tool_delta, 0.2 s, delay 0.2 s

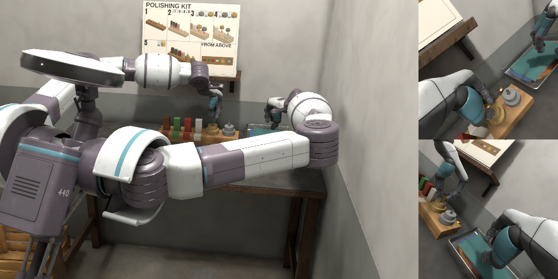R 291 659 1597, -7 92 37, -27 -38 88, 25, tips 21 35 153, 30 80 155, 5 81 154. L 37 661 1648, 0 100 1, -40 1 -92, 9, tips 23 -44 152, 31 -72 154, 5 -75 154. Base. Camera 1582, 1 43 91, 100 -3 0

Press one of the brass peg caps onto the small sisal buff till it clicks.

R500500500t500500500m501501500 L500500505500500500491t503476491i499515494m501510495 B500500500
